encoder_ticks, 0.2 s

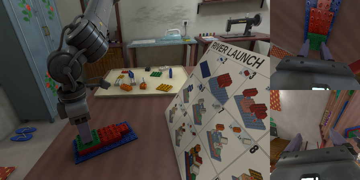R joints -22 4 -15 119 -15 -97 31, 280 -146 212, 0 0 -100, 0 100 0, 94. L joints 23 12 -42 56 -47 -57 -5, 432 128 52, 0 1 -100, 100 8 0, 38. Torso joints 662. Base. Camera 809 172 351, -85 28 -45, 35 93 -9
1795,2098,1873,3405,1872,946,2403,94,2307,2186,1567,2689,1508,1397,1987,38,662,0,0,2048

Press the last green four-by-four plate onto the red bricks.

1794,2099,1873,3405,1872,946,2404,94,2278,2212,1591,2749,1475,1377,2019,38,662,0,0,2048
